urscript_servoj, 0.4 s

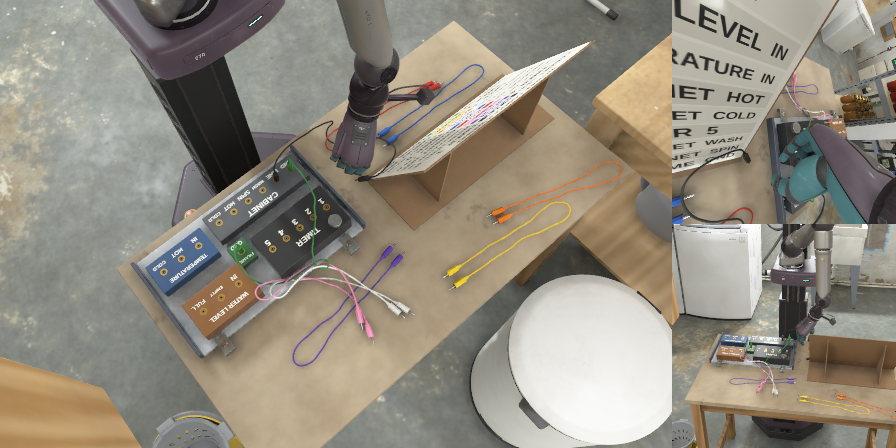R joints -33 55 -3 113 -52 30 121, 388 118 104, -34 0 -94, 67 -70 -25, 11, tips 15 29 124, 15 66 126, 6 44 74, -10 40 66, -21 40 59. Torso joints 868. Base. Camera 845 -233 1149, -33 21 -92, 63 77 -5
servoj([-0.5771, 0.9588, -0.0460, 1.9655, -0.9131, 0.5165, 2.1172])
rq_move(227)
set_thumb([0.015, 0.029, 0.124])
set_index([0.015, 0.066, 0.126])
set_middle([0.006, 0.044, 0.074])
set_ring([-0.010, 0.040, 0.066])
set_little([-0.021, 0.040, 0.059])
set_torso([0.868])
set_base([0.000, 0.000, 0.0000])

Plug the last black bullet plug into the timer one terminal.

servoj([-0.8030, 1.0622, -0.1264, 1.8922, -0.8790, 0.6793, 2.4199])
rq_move(226)
set_index([0.016, 0.066, 0.126])
set_ring([-0.010, 0.040, 0.065])
set_torso([0.867])
